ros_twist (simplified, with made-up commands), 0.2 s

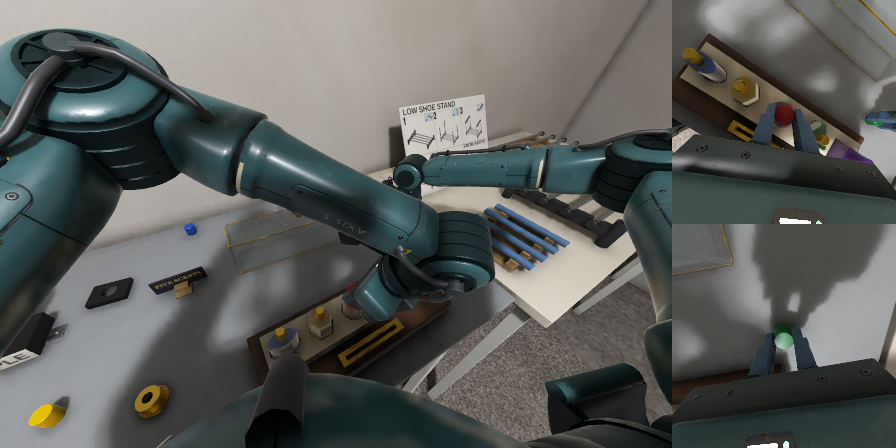R 496 -246 26, -1 0 -100, 34 -94 0, 25. L 316 -88 117, 39 31 -87, 65 -76 2, 25. Base. Camera 111 -15 459, 74 -14 -66, -18 -98 0

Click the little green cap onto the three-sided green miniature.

right_twist: {linear: {x: 0.000, y: 0.000, z: 0.000}, angular: {x: 0.00, y: 0.00, z: 0.00}}
right_gripper: {position: 0.000}
left_twist: {linear: {x: 0.004, y: 0.000, z: 0.036}, angular: {x: 0.00, y: 0.00, z: 0.00}}
left_gripper: {position: 0.000}
cmd_vel: {linear: {x: 0.000, y: 0.000}, angular: {z: 0.00}}
